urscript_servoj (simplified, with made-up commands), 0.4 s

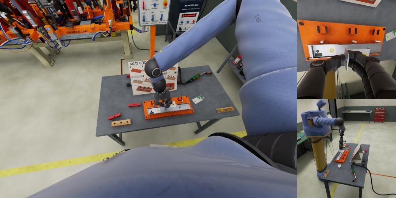R joints 99 25 -126 132 -74 -12 -75, 492 -187 139, 0 -25 -97, -3 -97 25, 0, tips 0 -13 175, 15 7 177, -15 7 177. Torso joints 862. Base. Head -8 58. Camera 124 -16 843, 52 -7 -85, -14 -99 0
servoj([1.7203, 0.4434, -2.2055, 2.2990, -1.2984, -0.2077, -1.3111])
rq_move(255)
set_thumb([0.000, -0.013, 0.175])
set_index([0.015, 0.007, 0.177])
set_middle([-0.015, 0.007, 0.177])
set_torso([0.862])
set_base([0.000, 0.000, 0.0000])
set_head([-0.1387, 1.0134])

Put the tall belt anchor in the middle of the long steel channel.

servoj([1.6491, 0.4267, -2.2474, 2.2434, -1.2784, -0.2808, -1.3678])
set_thumb([0.000, 0.003, 0.168])
set_index([0.015, -0.006, 0.171])
set_middle([-0.015, -0.006, 0.171])
set_torso([0.865])
set_base([0.000, 0.000, -0.0005])
